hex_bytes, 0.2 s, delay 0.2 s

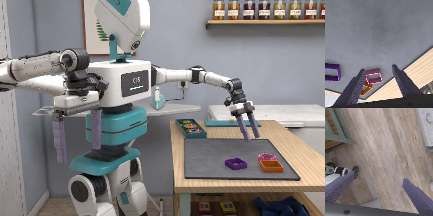R -234 321 931, 0 100 0, -50 0 -87, 128. L 415 470 1553, 29 90 -34, 75 1 67, 69. Base. Camera 1418, 0 21 98, 100 1 0

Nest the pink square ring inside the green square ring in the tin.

8008008008008008000006BA7669447F78017E7755800800800
